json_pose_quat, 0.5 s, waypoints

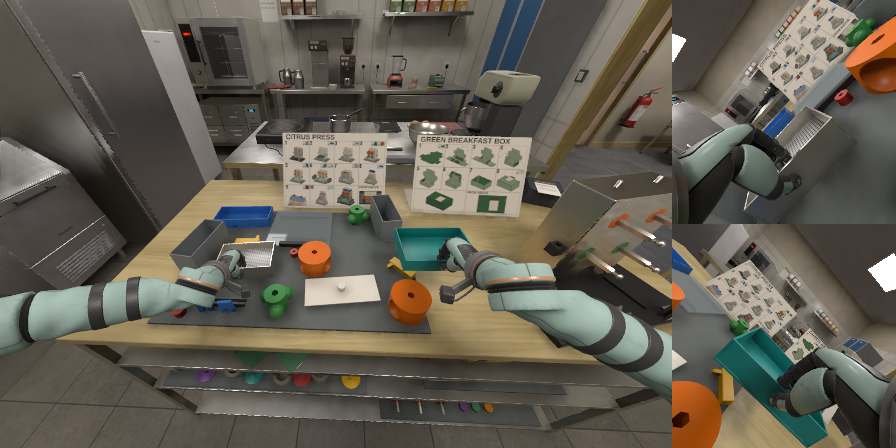R 500 -224 161, 37 0 -93, 93 0 37, 0, tips 13 33 104, 18 44 106, 4 45 105. L 555 285 51, 34 5 -94, -93 -11 -34, 8, tips 13 -27 104, 18 -48 105, 4 -49 105. Base. Camera 157 3 547, 78 3 -63, 3 -100 0
{"right": {"position": [0.500, -0.224, 0.161], "rotation": [0.135, 0.694, 0.695, 0.134], "gripper": 0.000, "thumb": [0.013, 0.033, 0.104], "index": [0.018, 0.044, 0.106], "middle": [0.004, 0.045, 0.105]}, "left": {"position": [0.555, 0.285, 0.051], "rotation": [0.131, -0.736, 0.654, -0.112], "gripper": 0.008, "thumb": [0.013, -0.027, 0.104], "index": [0.018, -0.048, 0.105], "middle": [0.004, -0.049, 0.105]}, "base": [0.000, 0.000, 0.000]}

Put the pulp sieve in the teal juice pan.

{"right": {"rotation": [0.136, 0.693, 0.695, 0.135], "thumb": [0.015, 0.044, 0.100], "index": [0.017, 0.034, 0.102], "middle": [0.004, 0.039, 0.102]}, "left": {"gripper": 0.000, "thumb": [0.013, -0.031, 0.104], "index": [0.018, -0.042, 0.105], "middle": [0.004, -0.044, 0.105]}}
